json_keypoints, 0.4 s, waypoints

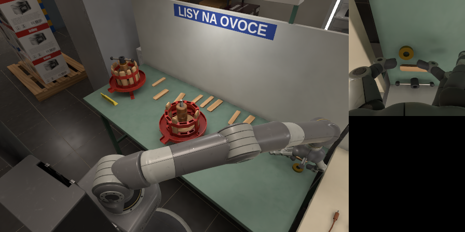R 623 -545 47, 17 -3 -99, 21 98 0, 47, tips 0 -36 158, 30 125 156, 0 34 160, -30 123 158. Base. Camera -100 -361 926, 59 41 -70, 51 -86 -7
{"arm": {"points": [603.6, -541.0, 165.7, 616.3, -577.6, 47.4, 630.6, -512.4, 47.5], "thumb": [0.0, -36.0, 157.6], "index": [30.3, 125.0, 156.5], "middle": [0.0, 34.1, 160.1], "ring": [-30.3, 123.4, 158.2]}, "base": [0.0, 0.0, 0.000]}

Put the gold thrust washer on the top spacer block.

{"arm": {"points": [603.8, -541.8, 128.8, 617.4, -578.8, 10.7, 631.7, -513.4, 10.8], "thumb": [0.0, -36.6, 158.6], "index": [30.3, 125.1, 156.4], "middle": [0.0, 33.8, 160.5], "ring": [-30.3, 124.9, 157.4]}}
